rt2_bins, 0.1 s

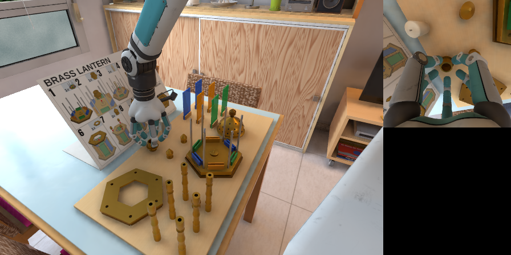R 654 79 59, 0 0 -100, -58 81 0, 41, tips 0 -29 147, 27 -9 146, 17 23 146, -17 23 146, -27 -9 146. Camera 146 329 488, 63 -52 -58, -64 -77 -1

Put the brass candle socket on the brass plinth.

0 128 128 125 129 128 128 196 128 130 128 126 128 128 127 126 128 129 126 128 130 128 128
